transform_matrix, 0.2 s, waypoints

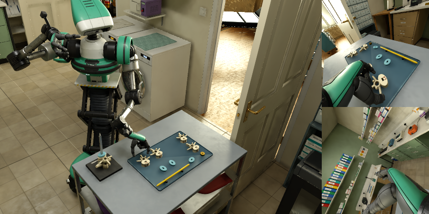R 512 45 700, 27 96 10, 94 -24 -24, 96, tips 15 -12 123, 21 106 124, 4 106 125, -13 107 122, -28 104 102. L 530 361 80, 31 14 -94, 39 -92 0, 43, tips 15 -7 125, 15 -87 126, 6 -44 74, -10 -40 66, -21 -39 60. Base. Camera 1694 485 1190, -83 -2 -56, -5 100 5
right matrix: 0.209 0.939 0.272 0.512 -0.158 -0.243 0.957 0.045 0.965 -0.243 0.098 0.700; gripper: 0.096; thumb: 0.015 -0.012 0.123; index: 0.021 0.106 0.124; middle: 0.004 0.106 0.125; ring: -0.013 0.107 0.122; little: -0.028 0.104 0.102
left matrix: 0.866 0.390 0.313 0.530 0.366 -0.921 0.135 0.361 0.341 -0.003 -0.940 0.080; gripper: 0.043; thumb: 0.015 -0.007 0.125; index: 0.015 -0.087 0.126; middle: 0.006 -0.044 0.074; ring: -0.010 -0.040 0.066; little: -0.021 -0.039 0.060
base: 0.000 0.000 0.000

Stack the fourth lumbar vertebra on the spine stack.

right matrix: 0.208 0.940 0.272 0.512 -0.158 -0.242 0.957 0.045 0.965 -0.242 0.098 0.701
left matrix: 0.826 0.484 0.290 0.529 0.456 -0.875 0.162 0.376 0.333 -0.001 -0.943 0.073
